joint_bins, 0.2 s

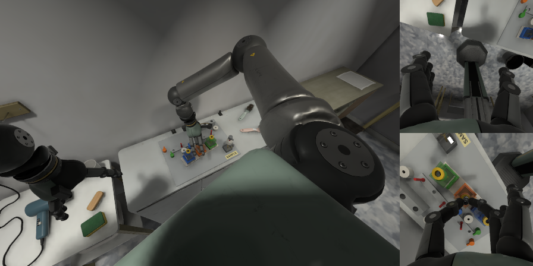R joints 95 39 -127 97 -73 5 10, 448 -322 147, -23 -19 -95, -71 70 4, 7, tips 0 -14 145, 23 81 144, 0 11 146, -23 78 145. L joints 122 33 -107 131 -73 21 -83, 391 124 381, 0 0 -100, 0 -100 0, 126, tips 0 76 145, 23 -74 147, 0 -74 147, -23 -74 147. Torso joints 881. Base. Head -39 53. Camera 113 -47 799, 46 -38 -80, -63 -78 0

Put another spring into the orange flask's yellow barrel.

127 127 128 126 128 128 127 0 128 128 128 128 128 128 128 128 128 128 128 128 128 128 128 128 128 128 128 255 128 128 128 128 128 128 128 128 128 128 128 128 128 128 128 128 128 128
